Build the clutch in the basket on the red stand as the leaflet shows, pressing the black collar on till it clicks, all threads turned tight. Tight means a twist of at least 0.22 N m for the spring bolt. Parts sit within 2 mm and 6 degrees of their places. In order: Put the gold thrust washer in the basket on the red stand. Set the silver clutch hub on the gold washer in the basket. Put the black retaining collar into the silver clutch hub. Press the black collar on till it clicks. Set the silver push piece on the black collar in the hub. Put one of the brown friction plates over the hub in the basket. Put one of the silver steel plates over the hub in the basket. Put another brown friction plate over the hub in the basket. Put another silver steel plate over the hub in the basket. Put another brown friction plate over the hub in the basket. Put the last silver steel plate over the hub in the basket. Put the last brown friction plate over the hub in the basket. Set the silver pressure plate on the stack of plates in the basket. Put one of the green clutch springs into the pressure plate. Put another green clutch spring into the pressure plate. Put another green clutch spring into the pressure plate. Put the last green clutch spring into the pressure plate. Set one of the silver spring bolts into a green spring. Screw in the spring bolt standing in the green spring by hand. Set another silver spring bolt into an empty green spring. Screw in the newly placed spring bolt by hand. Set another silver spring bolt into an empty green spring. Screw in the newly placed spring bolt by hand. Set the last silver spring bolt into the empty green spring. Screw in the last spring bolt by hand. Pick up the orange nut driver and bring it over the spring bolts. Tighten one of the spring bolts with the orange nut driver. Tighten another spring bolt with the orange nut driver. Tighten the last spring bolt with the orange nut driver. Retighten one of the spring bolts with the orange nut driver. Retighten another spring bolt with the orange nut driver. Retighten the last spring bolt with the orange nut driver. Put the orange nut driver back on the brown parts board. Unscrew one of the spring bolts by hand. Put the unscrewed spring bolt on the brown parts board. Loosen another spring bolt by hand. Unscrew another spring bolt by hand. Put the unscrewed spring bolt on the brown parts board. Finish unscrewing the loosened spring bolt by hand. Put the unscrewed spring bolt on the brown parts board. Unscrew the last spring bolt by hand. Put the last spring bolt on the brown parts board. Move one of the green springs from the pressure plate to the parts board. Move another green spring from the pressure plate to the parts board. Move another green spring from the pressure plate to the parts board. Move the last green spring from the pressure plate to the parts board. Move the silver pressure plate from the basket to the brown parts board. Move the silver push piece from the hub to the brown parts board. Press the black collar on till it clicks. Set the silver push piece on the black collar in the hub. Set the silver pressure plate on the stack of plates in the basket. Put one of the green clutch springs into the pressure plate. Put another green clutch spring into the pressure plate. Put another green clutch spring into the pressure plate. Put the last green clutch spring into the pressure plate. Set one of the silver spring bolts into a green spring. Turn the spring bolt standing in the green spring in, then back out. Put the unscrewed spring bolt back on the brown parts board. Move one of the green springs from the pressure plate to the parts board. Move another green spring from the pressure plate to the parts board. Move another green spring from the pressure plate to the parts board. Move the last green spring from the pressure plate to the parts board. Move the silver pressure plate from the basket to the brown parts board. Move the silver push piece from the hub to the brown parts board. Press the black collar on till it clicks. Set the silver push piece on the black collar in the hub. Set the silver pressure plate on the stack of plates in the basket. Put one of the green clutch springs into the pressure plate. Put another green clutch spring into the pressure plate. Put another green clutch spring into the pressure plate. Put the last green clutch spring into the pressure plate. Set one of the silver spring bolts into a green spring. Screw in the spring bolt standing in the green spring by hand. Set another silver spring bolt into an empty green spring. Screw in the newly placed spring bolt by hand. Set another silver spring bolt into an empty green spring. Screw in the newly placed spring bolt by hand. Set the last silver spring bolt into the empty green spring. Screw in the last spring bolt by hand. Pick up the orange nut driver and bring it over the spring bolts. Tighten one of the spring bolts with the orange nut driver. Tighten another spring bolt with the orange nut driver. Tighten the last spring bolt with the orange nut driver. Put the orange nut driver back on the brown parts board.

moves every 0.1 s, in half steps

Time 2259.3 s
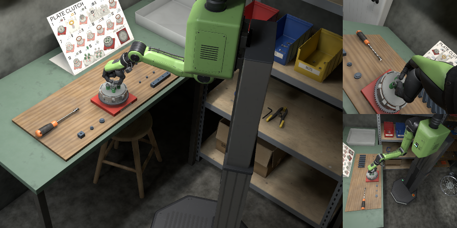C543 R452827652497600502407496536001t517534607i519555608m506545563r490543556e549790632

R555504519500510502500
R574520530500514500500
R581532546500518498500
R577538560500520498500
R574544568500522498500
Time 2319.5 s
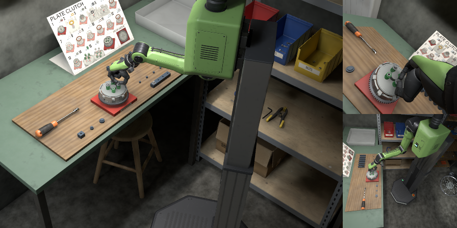C543 R457833659500600500410500544000t518535607i519556608m506543570r490542562e551789637

Ri503493497
Rt498508497
Rt498508497
Ri500492497
Rt499509497
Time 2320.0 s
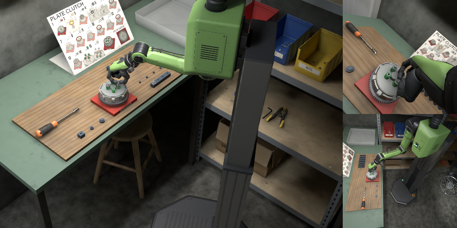C543 R457833659500600500410500544000t513536607i523555609m506543570r490542562e551789637

Rt501507497i500494497
Rt499504498i500497497
Rt496499499i503501499
Rt495498499i503503499
Rt498497500i502504500
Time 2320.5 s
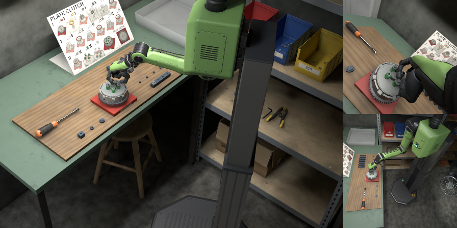C543 R457833659500600500410500544000t508536607i527556608m506543570r490542562e551789637

Rt503497500i498504500
Rt507497500i494504500
Rt508497500i492503500
Rt499500500i501500500
Rt500499500i500501500m500500503r500499503
